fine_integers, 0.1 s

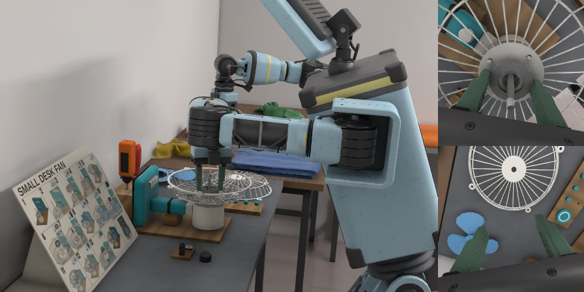R 470 -469 231, 0 0 -100, -59 80 0, 64. L 431 -90 136, 0 0 -100, -90 -44 0, 54. Base. Camera 86 1653 734, 18 -95 -26, -98 -19 5
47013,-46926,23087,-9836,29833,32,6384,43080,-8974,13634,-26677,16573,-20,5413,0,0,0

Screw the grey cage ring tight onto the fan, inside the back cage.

47007,-46926,23099,-9836,29836,34,6384,43079,-8971,13554,-21528,22872,-21,4826,0,2,0
